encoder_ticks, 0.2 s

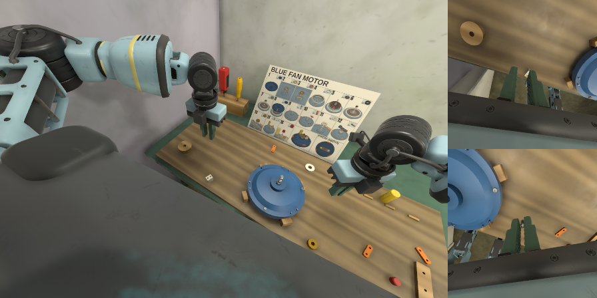R joints 103 38 -95 108 -92 85 -140, 433 -155 153, -1 0 -100, 50 -86 0, 8. L joints 118 53 -108 112 96 -81 57, 432 260 188, 0 1 -100, -2 -100 -1, 18. Torso joints 493. Base. Camera 114 35 573, 57 30 -77, 46 -89 0
3218,2479,964,3281,1005,3018,460,8,3389,2645,818,3324,3136,1124,2692,18,493,0,0,2048

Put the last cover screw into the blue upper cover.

3222,2381,963,3220,1014,3016,438,0,3386,2645,816,3322,3135,1126,2691,18,495,0,0,2048
